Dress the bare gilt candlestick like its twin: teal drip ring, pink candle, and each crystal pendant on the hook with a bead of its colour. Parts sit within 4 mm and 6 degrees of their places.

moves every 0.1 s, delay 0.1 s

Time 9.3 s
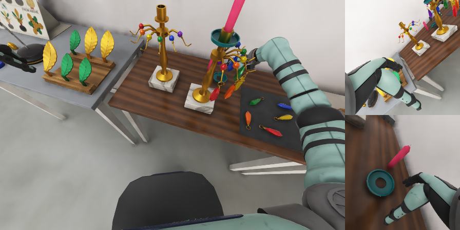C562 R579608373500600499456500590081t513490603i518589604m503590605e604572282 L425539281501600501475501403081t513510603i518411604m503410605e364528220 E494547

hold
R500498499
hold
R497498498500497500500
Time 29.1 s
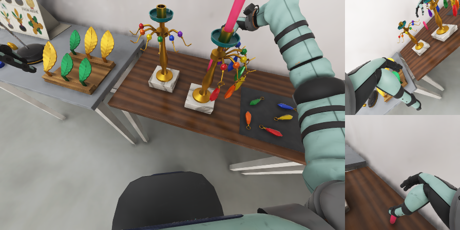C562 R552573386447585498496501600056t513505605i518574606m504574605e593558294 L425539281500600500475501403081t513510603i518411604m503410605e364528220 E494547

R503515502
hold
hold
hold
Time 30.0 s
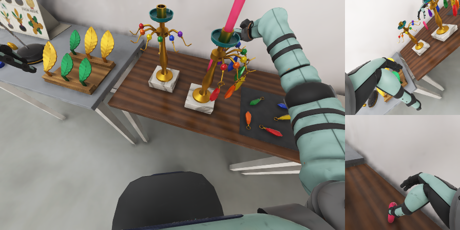C562 R554584388444583497496500600056t513505605i518574606m504574605e591562294 L425539281500600500475500403081t513510603i518411604m503410605e364528220 E494547

R500498498500500500500
hold
R500498499
R498498497
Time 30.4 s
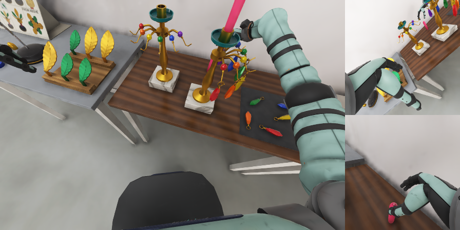C562 R554584388444583498496500600056t513505605i518574606m504574605e591562294 L425539281500600500475500403081t513510603i518411604m503410605e364528220 E494547

R494498493
R493499492
hold
hold
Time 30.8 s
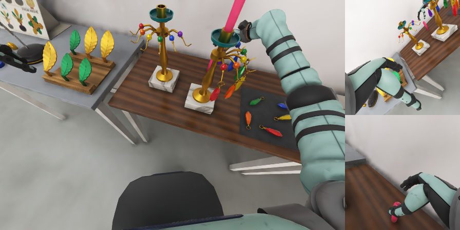C562 R552584386444583498496500600056t513505605i518574606m504574605e593563293 L425539281500600500475500403081t513510603i518411604m503410605e364528220 E494547

hold
R500507499t500504500i500496500m500495500
R500515499
R501516499t500504500m500495500
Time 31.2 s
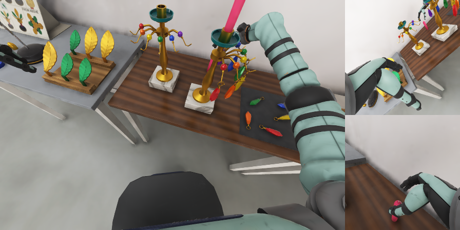C562 R552586386444583498496500600052t513507605i518572606m504571605e593564293 L425539281500600500475500403081t513510603i518411604m503410605e364528220 E494547

R501515499t500504500i500496500m500495500
R500514498t500504500i500496500m500495500
R500512498t500504500i500496500m500495500
R500512499t500504500i500495500m500495500
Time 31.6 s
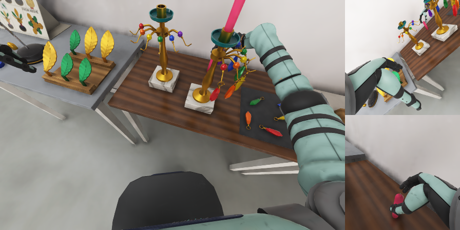C562 R552594386444583498496500600042t513511605i518567606m504565605e592567292 L425539281500600500475500403081t513510603i518411604m503410605e364528220 E494547

R500512499t500504500i500495500m500495500
R500507499t499504500i500494500m500495500
Rt499504500i500494500m500495500
Rt500505500i500494500m500495500
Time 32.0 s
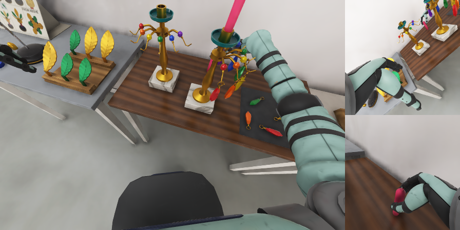C562 R552598386444583498496500600033t513515605i517562606m504560605e591570292 L425539281500600500475500403081t513510603i518411604m503410605e364528220 E494547

Rt500505500i500494500m500495500
Rt500505500i500494500m500495500
Rt500505500i500493500m500495500
Rt500506500i500493500m500495500
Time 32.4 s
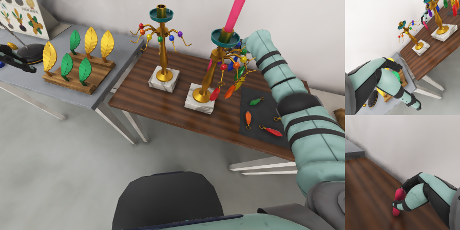C562 R552598386444583498496500600020t513521605i517553606m504553606e591570292 L425539281500600500475500403081t513510603i518411604m503410605e364528220 E494547

Rt500501500i500493500m500500499
Rt500506498i500496498m500498498
Rt501514496i500493496m500496498
Rt501517495i499492496m500495499
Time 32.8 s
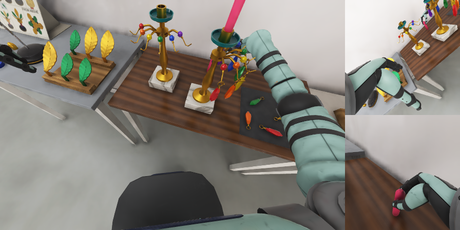C562 R552598387444583498496500600017t513521605i518549606m504552605e591570292 L425539281500600500475500403081t513510603i518411604m503410605e364528220 E494547

hold
Rm500495498
Rt501514496i500491497
hold
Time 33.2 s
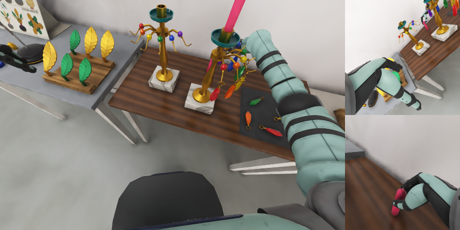C562 R552598387444583498496500600015t513523604i517550605m503552605e591570292 L425539281500600500475500403081t513510603i518411604m503410605e364528220 E494547

hold
R500488498
R500475498
R499463497
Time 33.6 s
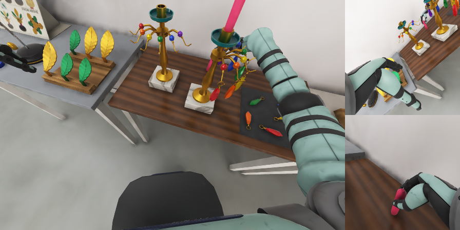C562 R552595386444583498496500600015t513523604i518550605m503552605e591569292 L425539281500600500475500403081t513510603i518411604m503410605e364528220 E494547

R496455496
R493450495500501501500
R490448493500502501500
R487448492500505500500t502516495i499490496m501494498
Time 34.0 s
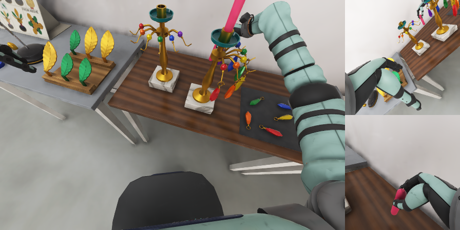C562 R550575385443582499497500600015t513523604i518550605m503552605e593561293 L425539281500600500475500403081t513510603i518411604m503410605e364528220 E494547

R483449491500508499500t502518495i499489496m501493498
R479450490500511500500t502520494i499488495m500493497
R477452489500513500500
R474454489500513500500t502519494m500492497
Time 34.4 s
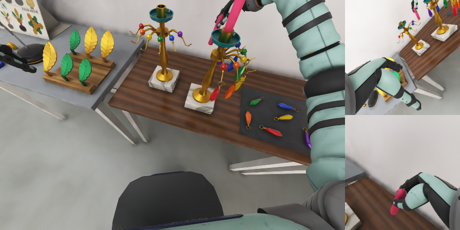C562 R543556382444583505509500600015t513523604i518549605m504552606e594550295 L425539281500600500475500403081t513510603i518411604m503410605e364528220 E494547

R471456488500512500500
R468458487500513499500
R465461487500513499500
R462464486500513499500
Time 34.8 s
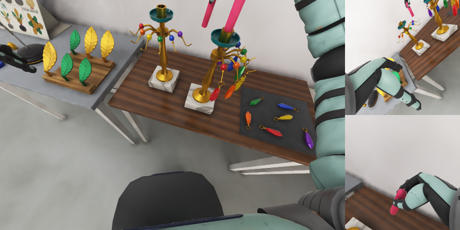C562 R528535377448584517531500595014t513523604i518549605m503551605e588538298 L425539281500600500475500403081t513510603i518411604m503410605e364528220 E494547

R460466485500513499500
R458469485499514499500
R456473484499515499500
R454477484500517499500
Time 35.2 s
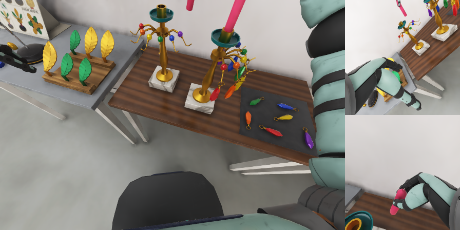C562 R512522372453585526548500588014t513523604i518549605m503551605e573525302 L425539281500600500475500403081t513510603i518411604m503410605e364527220 E494547

R454482484500517499500
R460489486499515500500
R470496489500511500500
R484499493500506500500
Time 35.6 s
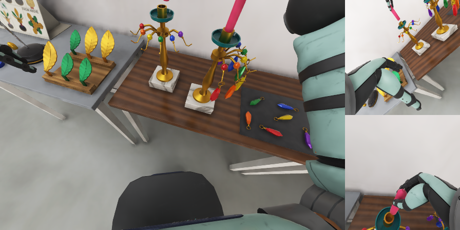C562 R491515366463586536569499572014t513523605i518549605m503551605e551513301 L425539281500600500475500403081t513510603i518411604m503410605e365528220 E494547

R497499497500502500500t501516495i499490497m501493497
Rt501514496i499492497m501494497
hold
Rm500494498
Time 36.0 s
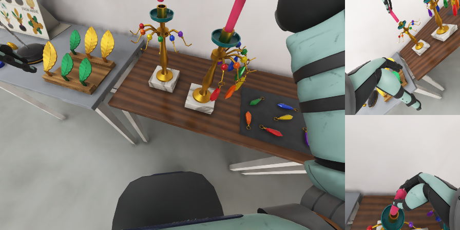C562 R488515365465586537572499570015t513523605i518549605m504552605e546512300 L425539281500600500475500403081t513510603i518411604m503410605e364527220 E494547

hold
hold
R502499498
hold
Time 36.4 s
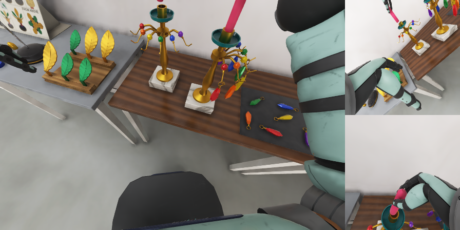C562 R488515365465586537572499570015t513523605i518550605m503552606e546512300 L425539281500600500475501403081t513510603i518411604m503410605e364528220 E494547

hold
hold
hold
R501500499498500498500
R501501499496500496500
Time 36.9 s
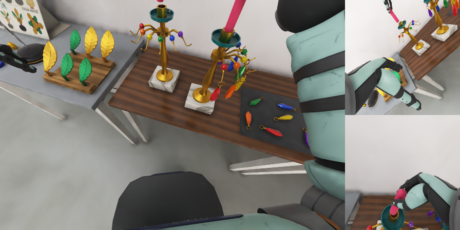C562 R488516365465586537572499570015t513523605i518550605m503552606e546512300 L425539281500600500475500403081t513510603i518411604m503410605e364527220 E494547

R500502499497500497500
R501503498499500498500
R502504498
R502504499
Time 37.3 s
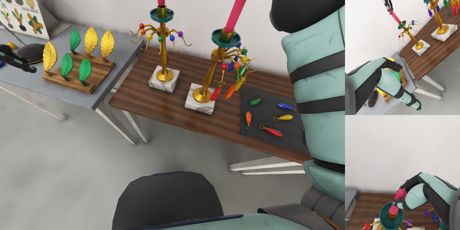C562 R488517365469589534572499570015t513523605i518550605m503552606e543512299 L425539281500600500475500403081t513510603i518411604m503410605e365527220 E494547

R501504499
R501504498
R501504498
R502504499499500500500
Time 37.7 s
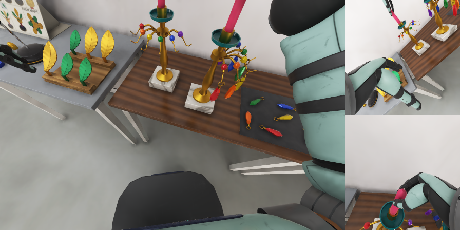C562 R488520365469589534572498570015t513523605i518550605m503552606e544513300 L425539281500600500475500403081t513510603i518411604m503410605e364527220 E494547

R502504499
R501504498t500514496m501494497
R501504498
R502504498
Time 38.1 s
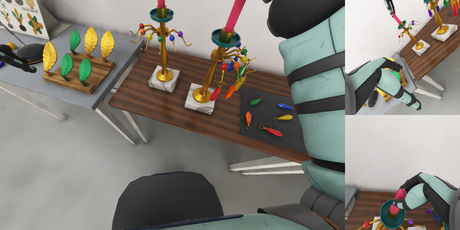C562 R488522365469589533572499570015t513523605i518550605m504552606e545514301 L425539281500600500475500403081t513510603i518411604m503410605e364527220 E494547

R502504498
R501504498
R501504499
R501503499
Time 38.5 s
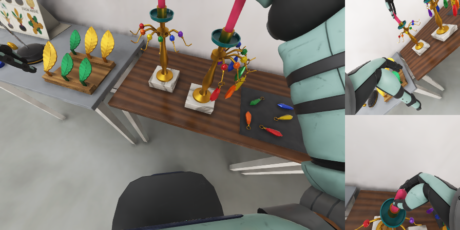C562 R488525365469589533572499570015t513523604i518549605m504552605e546516301 L425539281500600500475500403081t513510603i518411604m503410605e364527220 E494547

hold
R502499498
hold
hold
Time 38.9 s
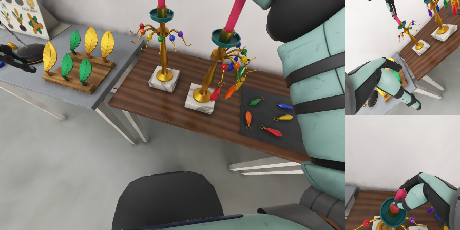C562 R488526365469589533572499570015t513523604i518549605m504552605e546516302 L425539281500600500475501403081t513510603i518411604m503410605e364528220 E494547

Rt500508498i500495499m500496499
Rt500501500i500499500m500499500
Rt500499500i500501500m500501500
Rt500499500i500501500m500502500
Rt500499500i500502500m500502500
Rt500498500i500503500m500503500
Rt500493500i500510500m500507500
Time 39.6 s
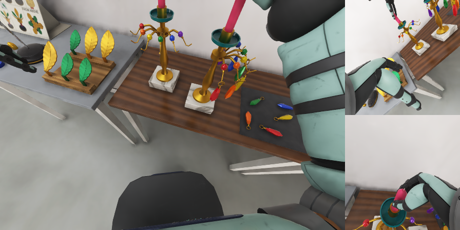C562 R488526365469589533572499570020t513521605i518552606m504554606e546516302 L425539281500600500475500403081t513510603i518411604m503410605e364527220 E494547

Rt500493500i500511500m500509500
Rt500496500
hold
hold
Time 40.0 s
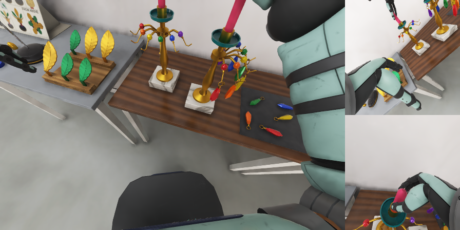C562 R488526365469589533572499570034t512515605i518561606m504562606e546516302 L425539281500600500475501403081t513510603i518411604m503410605e364527220 E494547

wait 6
R502498499
hold
hold
R502489498 L503502509501498493500
R502480498 L505507521502495486500
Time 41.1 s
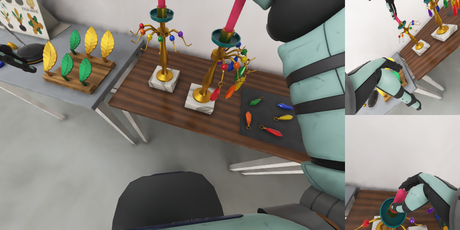C562 R488525365469589533572499570036t512515605i518563606m504564606e546516302 L425539282502600501476501403081t513510603i518411604m503410605e364527220 E494547

R502477498 L504513531502492480500
R505477497501500500500 L504519538502490475500
R520481494503500502500 L510525539503491475500
R536485489504500504500 L518529537503493478500
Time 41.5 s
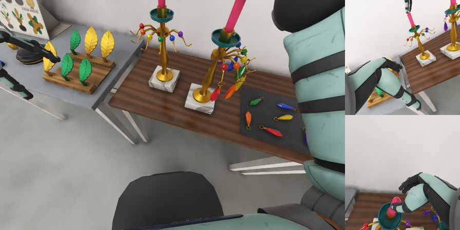C562 R490516364469589534572498570036t512515605i518563606m504564606e544511300 L429547297534594505490509401081t513510603i518411604m503410605e363535223 E494547

R547489486505500505500 L527531531502495481500e501529522
R550491484505500506500 L533532524501496484500e505540531
R550492482505500506500 L537532519500497486500e509545534
R549493482506500506500 L540532515500498489500e514547535
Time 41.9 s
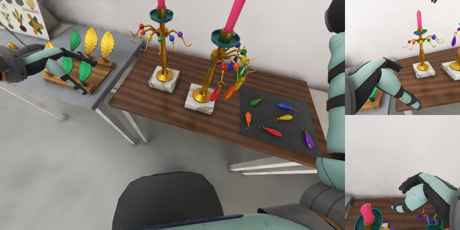C562 R509511359462583541572499570036t512515605i518563606m504564606e566512299 L441561310558581509500511401081t513510603i518411604m503410605e363548232 E494547

R548494481505500506500 L542531510499498491500e520546534
R549494480504500505500 L544530506498498493500e524545532
R550494479504500505500 L545530504497498495500
R549494479504500505500 L544531503496497496500
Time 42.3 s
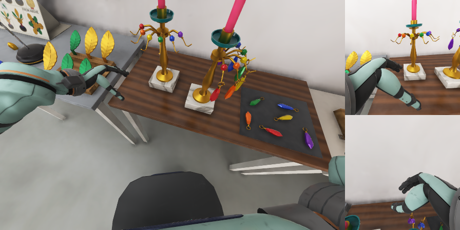C562 R530509351455575548572499570036t512515605i518563606m504564606e590516292 L459575315567573509504508400081t513510603i518411604m503410605e371568246 E494547

R548494478504500504500 L543531503495496497500
R546494477503500503500 L542532503495494498500
R545494476502500502500 L540533503495492500500
R544493475 L539534504494490500500
